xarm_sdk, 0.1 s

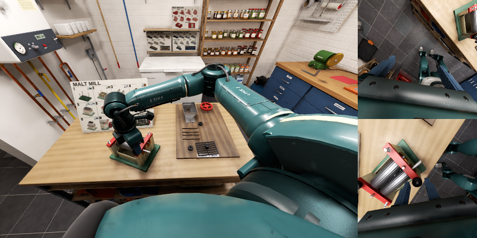R 420 -40 155, 0 0 -100, -98 -21 0, 37. L 298 272 368, 0 0 -100, 0 -100 0, 110. Base. Head -32 43. Camera 100 -44 562, 62 -39 -68, -53 -85 0
right.set_servo_cartesian([420.5, -39.6, 154.7, -179.9, -0.3, -78.0])
right.set_gripper_position(290)
left.set_servo_cartesian([298.0, 271.6, 367.6, -179.9, 0.2, 0.1])
left.set_gripper_position(850)
base.move(0.0, 0.0, 0.0)
head.move(-31.9, 42.9)

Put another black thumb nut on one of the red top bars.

right.set_servo_cartesian([416.2, -61.7, 169.7, -179.9, -0.3, -68.5])
right.set_gripper_position(344)
left.set_servo_cartesian([297.9, 271.4, 367.7, -179.9, 0.2, 0.1])
base.move(-0.1, 0.0, 0.0)
head.move(-31.7, 42.9)
